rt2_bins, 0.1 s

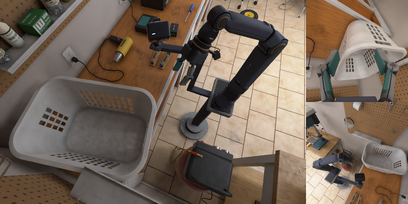R 288 -288 367, 37 -26 -89, 79 60 15, 70. Camera 631 -243 856, -37 -18 -91, -38 92 -3

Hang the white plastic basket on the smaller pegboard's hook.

0 133 108 123 132 121 117 69
